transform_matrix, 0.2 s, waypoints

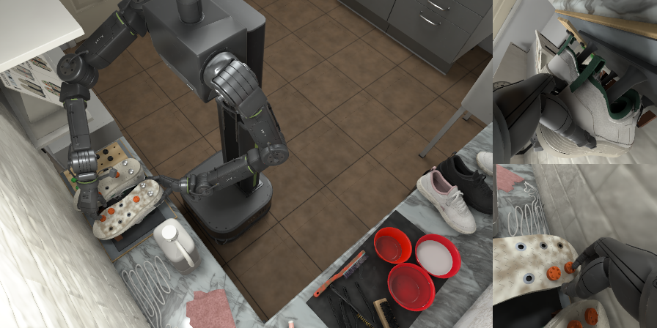R 547 70 178, -7 1 -100, 76 64 -5, 17, tips 13 18 105, 12 59 104, 6 37 62, -9 34 55, -18 33 50. L 392 96 126, 100 0 6, 0 100 2, 68, tips 11 7 104, 18 -71 106, 4 -76 106, -9 -78 103, -22 -80 90. Base. Camera 463 710 1271, -32 -37 -87, -76 65 0
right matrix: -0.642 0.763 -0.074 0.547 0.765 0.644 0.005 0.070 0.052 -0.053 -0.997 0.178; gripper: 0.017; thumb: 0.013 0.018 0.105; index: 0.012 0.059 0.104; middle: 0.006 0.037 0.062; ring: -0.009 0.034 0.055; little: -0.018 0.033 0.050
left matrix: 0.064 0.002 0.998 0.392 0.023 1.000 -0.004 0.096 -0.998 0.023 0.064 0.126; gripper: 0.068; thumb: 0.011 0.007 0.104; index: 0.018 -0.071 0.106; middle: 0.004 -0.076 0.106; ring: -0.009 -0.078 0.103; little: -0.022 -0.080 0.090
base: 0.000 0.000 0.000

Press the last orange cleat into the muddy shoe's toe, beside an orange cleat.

right matrix: -0.643 0.760 -0.093 0.545 0.764 0.645 -0.012 0.068 0.051 -0.079 -0.996 0.173; gripper: 0.019; thumb: 0.013 0.017 0.105; index: 0.013 0.062 0.105; little: -0.018 0.032 0.050
left matrix: 0.064 0.002 0.998 0.394 0.012 1.000 -0.002 0.096 -0.998 0.012 0.064 0.126; gripper: 0.053; thumb: 0.012 -0.024 0.106; index: 0.017 -0.053 0.104; middle: 0.005 -0.062 0.105; ring: -0.010 -0.074 0.103; little: -0.023 -0.077 0.091
